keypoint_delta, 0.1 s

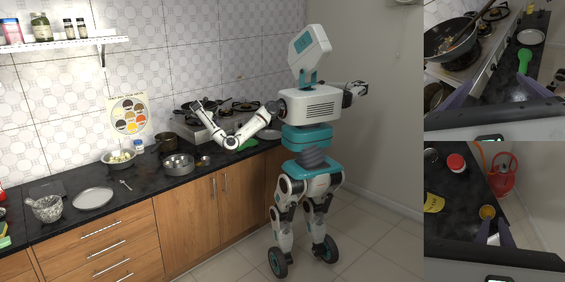R 790 744 2191, 0 94 33, 100 0 -1, 23. L -54 618 1709, 24 68 69, 91 8 -40, 128. Base. Camera 849, -2 40 92, 100 6 0

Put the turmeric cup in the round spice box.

R499509504500500500500500500 B500500500
